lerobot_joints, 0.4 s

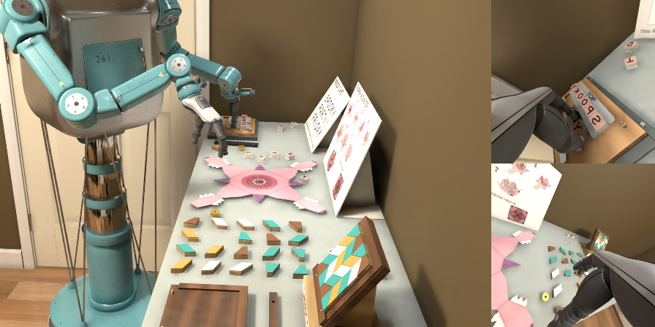R joints 46 -3 -58 91 3 -97 58, 478 51 197, 0 0 -100, 100 0 0, 96, tips 15 -12 123, 21 106 124, 4 106 125. L joints -47 26 33 116 9 -98 120, 47 561 52, 0 0 -100, 70 -72 0, 17, tips 15 -25 124, 15 -70 126, 6 -44 70. Torso joints 408. Base. Camera 1551 -892 733, -65 66 -38, 70 71 3
{"right_j1.pos": 46.4, "right_j2.pos": -3.0, "right_j3.pos": -57.8, "right_j4.pos": 91.0, "right_j5.pos": 3.5, "right_j6.pos": -96.7, "right_j7.pos": 58.2, "right_grip.pos": 100, "right_thumb_x.pos": 15.0, "right_thumb_y.pos": -12.0, "right_thumb_z.pos": 123.1, "right_index_x.pos": 21.2, "right_index_y.pos": 105.6, "right_index_z.pos": 124.2, "right_middle_x.pos": 4.0, "right_middle_y.pos": 106.3, "right_middle_z.pos": 125.3, "left_j1.pos": -46.6, "left_j2.pos": 25.7, "left_j3.pos": 33.4, "left_j4.pos": 115.7, "left_j5.pos": 9.4, "left_j6.pos": -97.6, "left_j7.pos": 119.7, "left_grip.pos": 18, "left_thumb_x.pos": 14.9, "left_thumb_y.pos": -24.6, "left_thumb_z.pos": 124.0, "left_index_x.pos": 15.4, "left_index_y.pos": -69.7, "left_index_z.pos": 125.5, "left_middle_x.pos": 6.1, "left_middle_y.pos": -43.6, "left_middle_z.pos": 70.2, "t1.pos": 408.5, "forward.pos": 0.0, "left.pos": 0.0, "turn_left.pos": 0.0}

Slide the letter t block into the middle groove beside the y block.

{"right_j1.pos": 46.3, "right_j2.pos": -3.0, "right_j3.pos": -57.8, "right_j4.pos": 90.9, "right_j5.pos": 3.5, "right_j6.pos": -96.6, "right_j7.pos": 58.2, "right_grip.pos": 100, "right_thumb_x.pos": 15.0, "right_thumb_y.pos": -12.0, "right_thumb_z.pos": 123.1, "right_index_x.pos": 21.2, "right_index_y.pos": 105.6, "right_index_z.pos": 124.3, "right_middle_x.pos": 4.0, "right_middle_y.pos": 106.3, "right_middle_z.pos": 125.3, "left_j1.pos": -39.9, "left_j2.pos": 29.9, "left_j3.pos": 38.6, "left_j4.pos": 111.0, "left_j5.pos": 12.6, "left_j6.pos": -104.5, "left_j7.pos": 122.7, "left_grip.pos": 21, "left_thumb_x.pos": 14.9, "left_thumb_y.pos": -22.6, "left_thumb_z.pos": 124.8, "left_index_x.pos": 15.4, "left_index_y.pos": -71.4, "left_index_z.pos": 125.7, "left_middle_x.pos": 6.2, "left_middle_y.pos": -43.5, "left_middle_z.pos": 73.2, "t1.pos": 409.1, "forward.pos": 0.0, "left.pos": 0.1, "turn_left.pos": 0.0}
